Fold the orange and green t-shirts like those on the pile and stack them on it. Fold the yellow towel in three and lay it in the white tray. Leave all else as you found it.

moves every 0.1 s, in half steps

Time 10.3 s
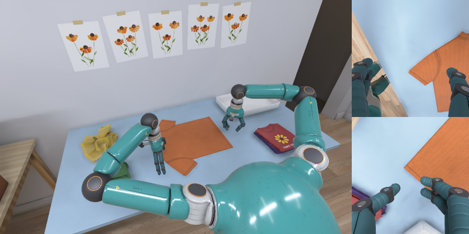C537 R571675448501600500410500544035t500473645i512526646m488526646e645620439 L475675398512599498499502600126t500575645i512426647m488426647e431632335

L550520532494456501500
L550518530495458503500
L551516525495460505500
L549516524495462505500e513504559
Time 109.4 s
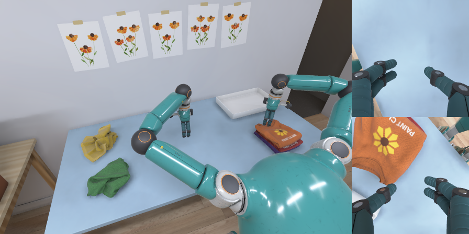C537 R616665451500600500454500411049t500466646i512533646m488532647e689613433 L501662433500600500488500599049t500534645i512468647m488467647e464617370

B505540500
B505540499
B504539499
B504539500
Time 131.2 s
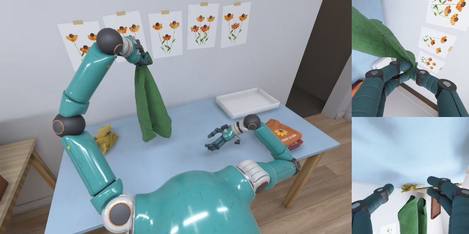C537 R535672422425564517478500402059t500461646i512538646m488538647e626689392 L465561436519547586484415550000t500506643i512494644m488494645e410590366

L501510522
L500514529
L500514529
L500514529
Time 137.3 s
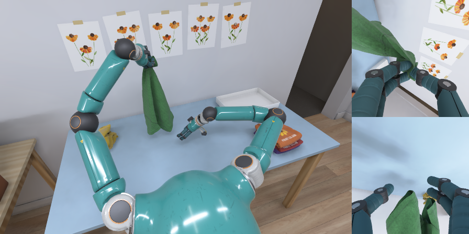C537 R502681451443576529454500411059t500461646i512538646m488538647e609638422 L466575465519547586485415550000t500506643i512494644m488494645e415599378

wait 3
R495500503
R486500509t500499500i500501500m500501500
R477500517
R472500523t500498500i500502500
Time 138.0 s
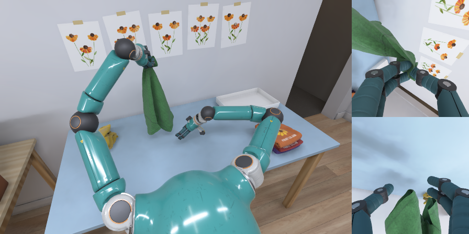C537 R499682453443577529454500411060t500461646i512538646m488538647e606639424 L466575465519547586485415550000t500506643i512494644m488494645e415599378

R468500524i500501500m500501500
R468500524i500501500
R468500524m500501500
R468500524t500499500i500501500m500502500
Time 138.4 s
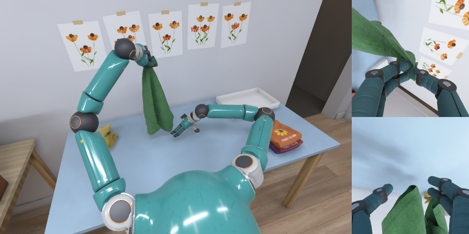C537 R492682458443577529454500411062t500460646i512539646m488539647e599641429 L466575465519547586485415550000t500506643i512494644m488494645e415599378

R470500523
R470500523i500501500m500501500
R475500518
R482500512
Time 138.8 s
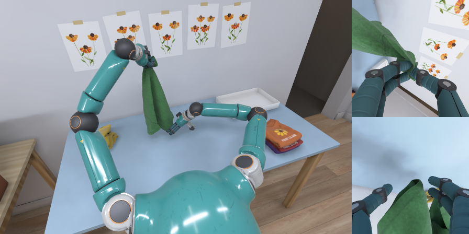C537 R486682463443577529454500411064t500459646i512540646m488540647e593642433 L466575465519547586485415550000t500506643i512494644m488494645e415599378

hold
hold
R500498500t500504500i500496500m500496500
Rt500505500i500495500m500495500
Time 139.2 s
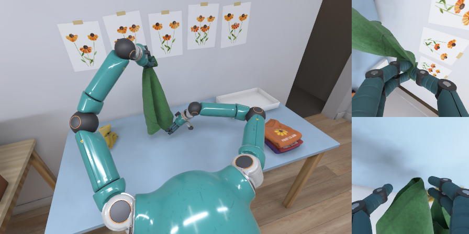C537 R484682464443577529454500411060t500461646i512538646m488538647e591643433 L466575465519547586485415550000t500506643i512494644m488494645e415599378

R500500500t500505500i500495500m500495500
Rt500501500i500499500m500499500
Rt500509498i500493499m500493499
Rt500502500i500498500m500497500
Rt500509498i500493499m500493499
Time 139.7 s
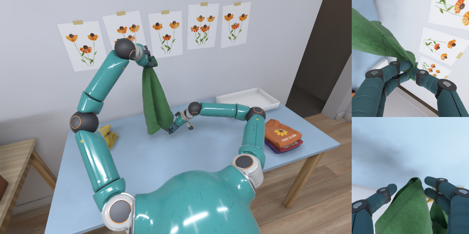C537 R484682464443577529454500411047t500468645i512532646m488532646e591643433 L466575465519547586485415550000t500506643i512494644m488494645e415599378

Rt500498501i500501501m500501501
Rt500503501i500497501m500497501
Rt500503501i500496501m500496501
Rm500495500
Rt500507499i500495499m500494499
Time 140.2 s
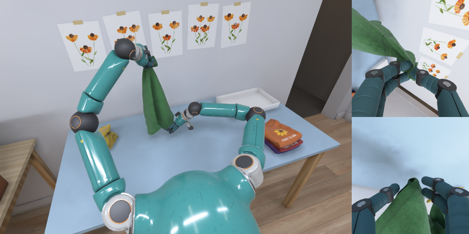C537 R484682464443577529454500411037t500473646i512527647m488527647e591643433 L466575465519547586485415550000t500506643i512494644m488494645e415599378

Rt500519494i500486496m500485496
Rt500525491i500481494m500480494
Rt500521491i500482494m500482494
Rt500520490i500481493m500482493
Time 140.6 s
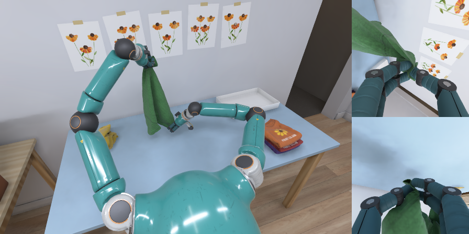C537 R485682464443577529454500411000t500496637i512509641m488509642e591643433 L466575465519547586485415550000t500506643i512494644m488494645e415599378

Rt500514494i500485496m500486495
Rt500515493i500486495m500485494
Rt500516491i500485493m500484493
Rt500517490i500483492m500482492
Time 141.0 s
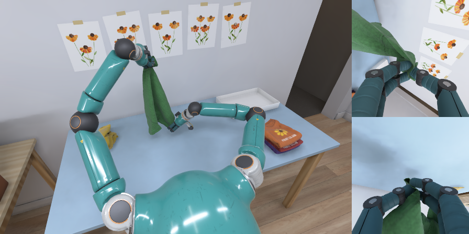C537 R484682464443577529454500411000t500497639i512507642m488508643e591643433 L466575465519547586485415550000t500506643i512494644m488494645e415599378

Rt500518490
hold
Rt500519489i500483492m500481491
Rt500519488i500482491
